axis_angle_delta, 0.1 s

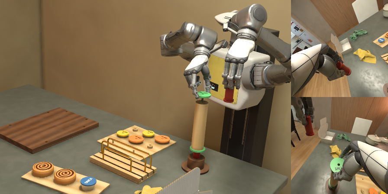R 621 342 315, -3 41 -91, 100 8 1, 34, tips 13 15 134, 16 82 135, 7 48 68, -11 47 60. L 678 515 413, 0 0 -100, -90 -43 0, 21, tips 15 -32 134, 25 -69 136, 7 -68 135, -11 -63 132. Base. Camera 1722 1374 822, -59 -73 -34, -79 61 5

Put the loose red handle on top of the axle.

right position: 0.0 -0.1 -0.5; gripper: 1.9; thumb: -0.2 1.5 -0.2; index: 0.1 -1.4 -0.2; middle: 0.0 0.0 0.0; ring: 0.0 -0.1 0.0
left position: 0.0 0.0 0.1; gripper: 0.6; thumb: 0.0 -1.3 -0.4; index: -0.2 0.8 -0.2; middle: 0.0 0.5 -0.2; ring: 0.0 0.0 0.0
base: 0.0 0.0 0.0
